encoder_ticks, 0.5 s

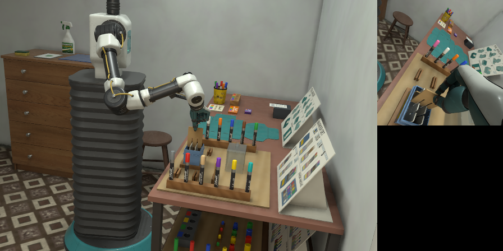R joints 14 40 102 80 -92 -57, 429 -302 186, 2 9 -100, 28 96 9, 0, tips 15 40 124, 17 54 126, 7 44 69, -10 41 61, -22 40 55. Torso joints 455. Base. Camera 411 -1879 731, -1 95 -32, 100 3 7
2206,2506,3210,2962,1002,1405,0,15,40,124,17,54,126,7,44,69,-10,41,61,-22,40,55,455,0,0,2048

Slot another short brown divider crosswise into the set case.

2203,2498,3202,2952,1005,1394,0,16,46,123,18,48,124,6,44,69,-10,41,61,-22,40,55,455,0,0,2048
